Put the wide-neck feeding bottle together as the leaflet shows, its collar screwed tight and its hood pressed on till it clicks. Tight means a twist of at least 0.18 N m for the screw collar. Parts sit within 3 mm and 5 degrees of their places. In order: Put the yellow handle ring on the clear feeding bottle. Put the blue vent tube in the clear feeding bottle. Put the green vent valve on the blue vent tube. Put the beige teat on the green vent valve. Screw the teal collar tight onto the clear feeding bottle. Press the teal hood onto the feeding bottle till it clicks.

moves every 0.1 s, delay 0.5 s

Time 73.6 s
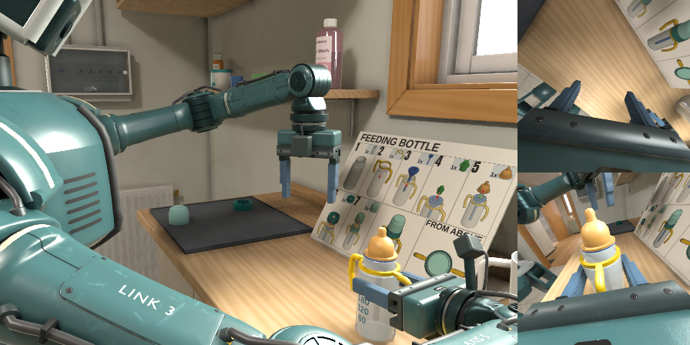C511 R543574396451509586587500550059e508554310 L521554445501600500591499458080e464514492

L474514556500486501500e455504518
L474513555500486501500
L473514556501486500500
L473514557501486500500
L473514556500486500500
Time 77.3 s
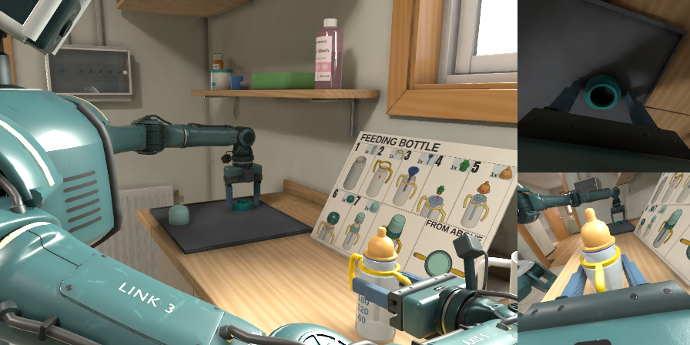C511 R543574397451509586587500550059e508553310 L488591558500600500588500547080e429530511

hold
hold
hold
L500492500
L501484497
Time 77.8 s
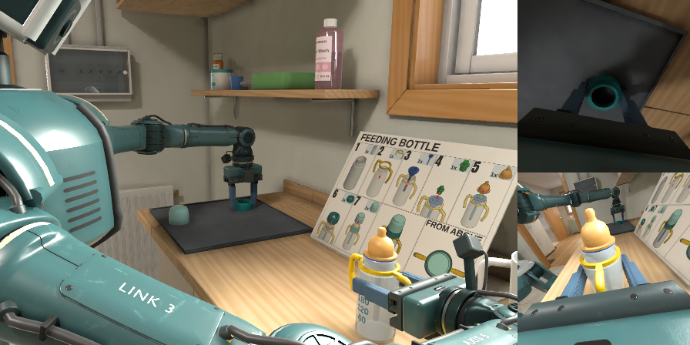C511 R543574397451509586587500550059e508553310 L488591558500600500588500547058e429530511

L505477486500501500500
L509475471
L515478456500502500500
L518483446500503501500
L520485442499503501500e499495501
Re500499499 L520486441499503500500e504494499
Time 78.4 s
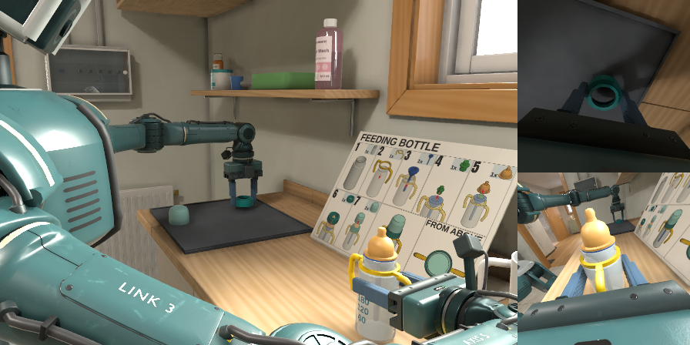C511 R543574397451509586587500550059e508553310 L489584554500600500588500547058e427528512

L520486440499503500500e509495498
L520487440e515497497
L521486441500502500500e521495495
L521486441500503500500
L520486441499503500500
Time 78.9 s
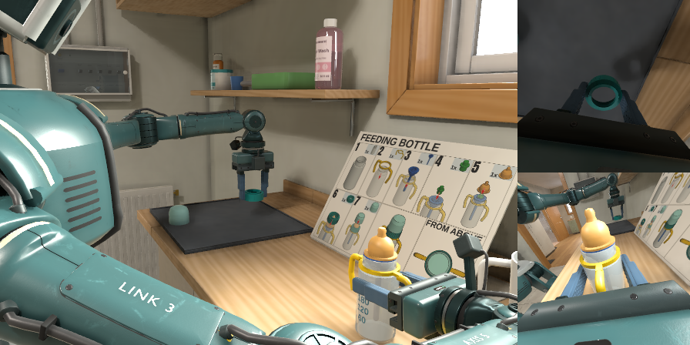C511 R543574397451509586587500550059e508553310 L498575529500600500590500543058e425525512

L520486441499503500500
L520486441499503500500
L520486440500503500500
L521486441500503500500e536491481
L521486441500503500500e538489477
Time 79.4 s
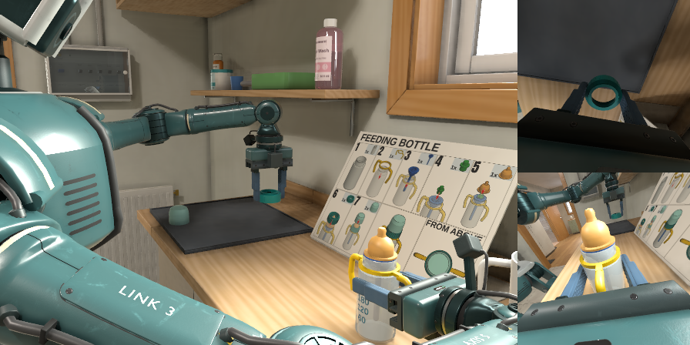C511 R543574397451509586587500550059e508553310 L510568495500600500592500538058e435523510

L521486441499503500500e537489474
L520486441499503500500e537490470
L520486442500502500500
L520486440500503500500
L520486441
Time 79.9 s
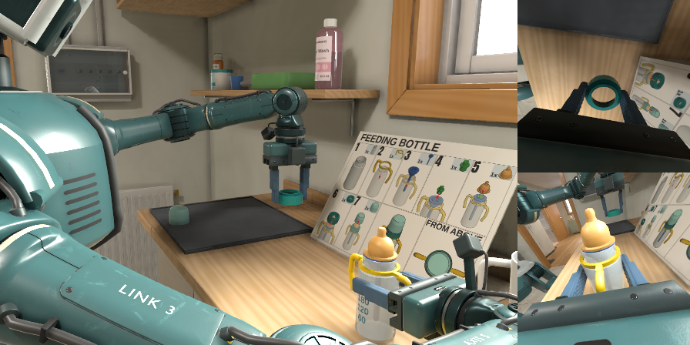C511 R543574397451509586587500550059e508553310 L520561467500600500594500534058e453519501

L520486441500503499500
L521486441500503499500e527486451
L521486441499503500500
L520486442499503500500
L520488442
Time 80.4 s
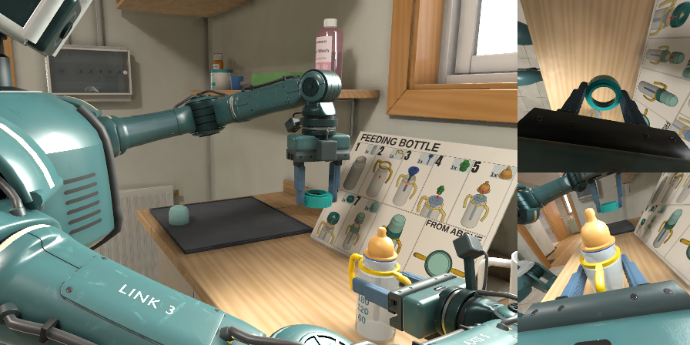C511 R543574397451509586587500550059e508553310 L530554437499600500596501529058e473514482

L518492448500502499500
L515499456500502499500
L509508475
L504514491
L501511500
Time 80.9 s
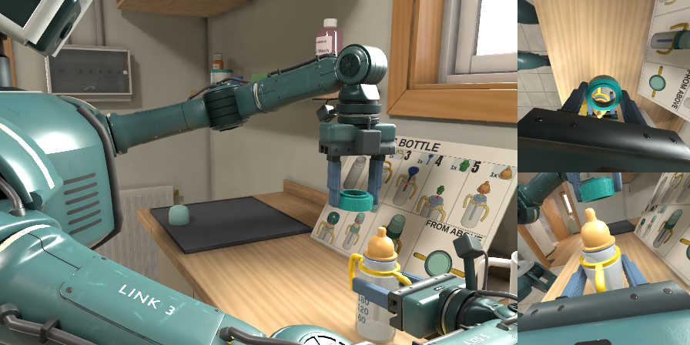C511 R543574397451509586587500550059e508553310 L541546406499600500597501525058e485509453

hold
hold
hold
hold
L501506500
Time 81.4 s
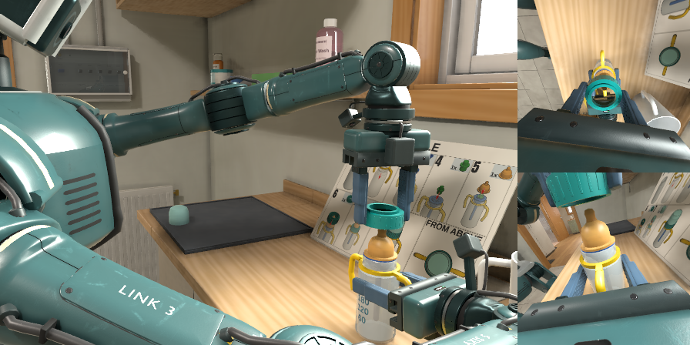C511 R543574397451509586587501550059e508553310 L545550394500600500597500523058e487510440

L501512500499500499500
L500519500e501507509
L500521500
L500518500
L500512500
L500506500
hold
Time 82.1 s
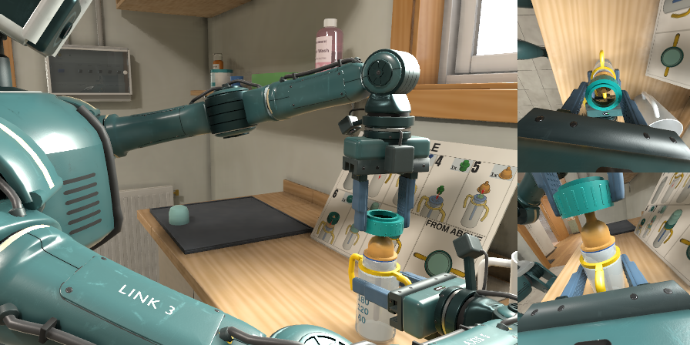C511 R543574396451509586587500550059e508553310 L545553394501600499597499523058e488512442

hold
hold
L500501500
L500503500
L500505500
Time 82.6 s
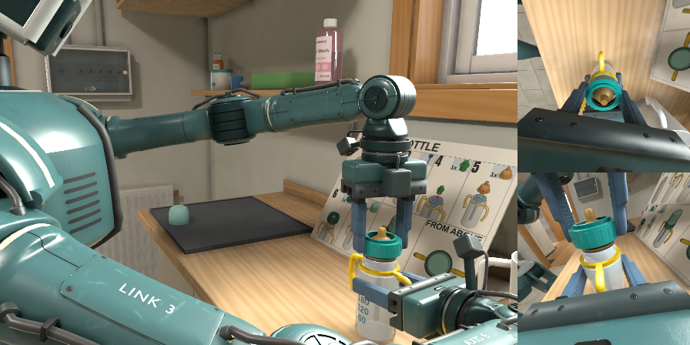C511 R543574396451509586587500550059e508553310 L545560394501600499597499523058e488515443

L500506500
L501506500
L501506500
L500505500
L500505500
L501505500
